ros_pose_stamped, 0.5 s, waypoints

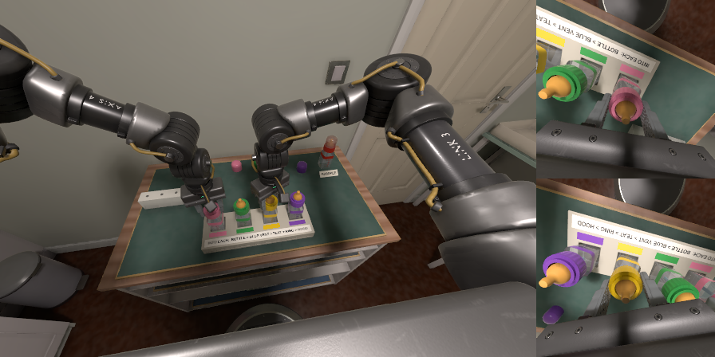R 463 -65 145, 1 0 -100, -48 88 0, 50. L 459 125 145, 0 0 -100, -18 98 0, 50. Base. Camera 128 -11 643, 66 -9 -75, -14 -99 0
right_pose: {position: {x: 0.4632, y: -0.0652, z: 0.1451}, orientation: {x: -0.246, y: 0.969, z: -0.001, w: 0.003}}
right_gripper: {position: 0.0499}
left_pose: {position: {x: 0.4595, y: 0.1251, z: 0.1449}, orientation: {x: -0.088, y: 0.996, z: -0.001, w: 0.001}}
left_gripper: {position: 0.0496}
base: {forward: 0.0000, left: 0.0000, turn_left: 0.000}

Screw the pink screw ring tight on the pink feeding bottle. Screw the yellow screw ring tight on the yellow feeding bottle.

right_pose: {position: {x: 0.4638, y: -0.0646, z: 0.1453}, orientation: {x: -0.246, y: 0.969, z: 0.000, w: 0.001}}
right_gripper: {position: 0.0609}
left_pose: {position: {x: 0.4590, y: 0.1246, z: 0.1450}, orientation: {x: -0.089, y: 0.996, z: -0.002, w: 0.002}}
left_gripper: {position: 0.0606}
base: {forward: 0.0000, left: 0.0000, turn_left: 0.001}
